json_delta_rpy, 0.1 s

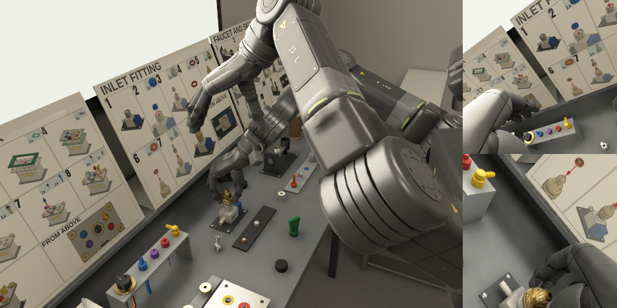R 556 -71 74, 0 0 -100, 100 8 0, 23, tips 15 29 124, 25 66 126, 6 68 126, -10 40 61, -21 40 55. L 500 67 350, 0 0 -100, -100 0 0, 96, tips 15 12 123, 21 -106 124, 4 -106 125, -13 -107 122, -28 -104 102. Base. Camera 340 647 638, 23 -83 -51, -97 -23 -6

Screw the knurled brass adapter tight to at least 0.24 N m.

{"right": {"rotation": {"roll": 0.0, "pitch": 0.0, "yaw": -12.0}, "grip": 0.08, "little": {"little_x": -0.3, "little_y": -0.1, "little_z": -1.4}}, "left": {"position": {"x": 0.0, "y": 0.5, "z": 0.0}}}
